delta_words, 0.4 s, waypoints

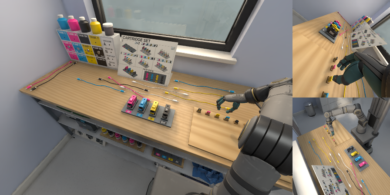R 388 453 357, 0 100 0, -77 0 63, 25, tips 13 21 105, 20 58 105, 6 59 106. Base. Camera 553, 0 72 70, 100 0 0

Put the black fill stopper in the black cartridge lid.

R right 96 down 42 near 22 cw 3 close 1t500500500i500500500m500500500
